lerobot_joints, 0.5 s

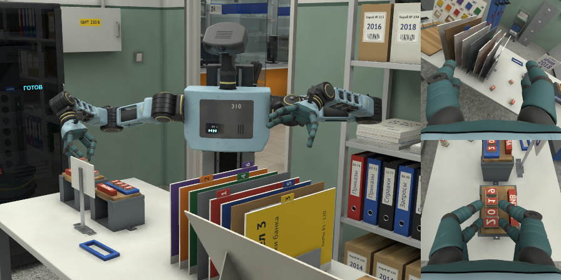R joints 121 127 -99 112 -65 87 -144, 326 -468 156, 48 48 -73, 71 -70 0, 24, tips 19 -20 131, 19 20 131, -19 20 131, -19 -20 131. L joints 59 90 -38 135 -101 41 -42, 495 211 297, 80 -46 -38, -35 -88 33, 112, tips 19 66 131, 19 -66 131, -19 -66 131, -19 66 131. Torso joints 600. Base. Camera 2048 110 596, -97 -8 -21, -9 100 1
{"right_j1.pos": 120.9, "right_j2.pos": 126.7, "right_j3.pos": -99.1, "right_j4.pos": 112.1, "right_j5.pos": -64.9, "right_j6.pos": 87.4, "right_j7.pos": -144.4, "right_grip.pos": 21, "right_thumb_x.pos": 18.6, "right_thumb_y.pos": -20.0, "right_thumb_z.pos": 131.2, "right_index_x.pos": 18.6, "right_index_y.pos": 20.1, "right_index_z.pos": 131.2, "right_middle_x.pos": -18.6, "right_middle_y.pos": 20.3, "right_middle_z.pos": 131.1, "right_ring_x.pos": -18.6, "right_ring_y.pos": -20.3, "right_ring_z.pos": 131.2, "left_j1.pos": 59.1, "left_j2.pos": 89.5, "left_j3.pos": -38.5, "left_j4.pos": 135.3, "left_j5.pos": -101.1, "left_j6.pos": 40.6, "left_j7.pos": -41.8, "left_grip.pos": 100, "left_thumb_x.pos": 18.6, "left_thumb_y.pos": 66.1, "left_thumb_z.pos": 131.0, "left_index_x.pos": 18.6, "left_index_y.pos": -66.1, "left_index_z.pos": 131.0, "left_middle_x.pos": -18.6, "left_middle_y.pos": -66.1, "left_middle_z.pos": 131.0, "left_ring_x.pos": -18.6, "left_ring_y.pos": 66.2, "left_ring_z.pos": 131.0, "t1.pos": 600.2, "forward.pos": 0.0, "left.pos": 0.0, "turn_left.pos": 0.0}

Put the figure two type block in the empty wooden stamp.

{"right_j1.pos": 120.3, "right_j2.pos": 128.0, "right_j3.pos": -101.2, "right_j4.pos": 112.3, "right_j5.pos": -66.0, "right_j6.pos": 85.3, "right_j7.pos": -145.7, "right_grip.pos": 22, "right_thumb_x.pos": 18.6, "right_thumb_y.pos": -20.4, "right_thumb_z.pos": 131.2, "right_index_x.pos": 18.6, "right_index_y.pos": 20.3, "right_index_z.pos": 131.4, "right_middle_x.pos": -18.6, "right_middle_y.pos": 15.7, "right_middle_z.pos": 129.8, "right_ring_x.pos": -18.6, "right_ring_y.pos": -15.6, "right_ring_z.pos": 130.0, "left_j1.pos": 59.1, "left_j2.pos": 89.5, "left_j3.pos": -38.5, "left_j4.pos": 135.3, "left_j5.pos": -101.1, "left_j6.pos": 40.6, "left_j7.pos": -41.8, "left_grip.pos": 100, "left_thumb_x.pos": 18.6, "left_thumb_y.pos": 66.1, "left_thumb_z.pos": 131.0, "left_index_x.pos": 18.6, "left_index_y.pos": -66.2, "left_index_z.pos": 131.0, "left_middle_x.pos": -18.6, "left_middle_y.pos": -66.2, "left_middle_z.pos": 131.0, "left_ring_x.pos": -18.6, "left_ring_y.pos": 66.2, "left_ring_z.pos": 131.0, "t1.pos": 600.2, "forward.pos": 0.0, "left.pos": 0.0, "turn_left.pos": 0.0}
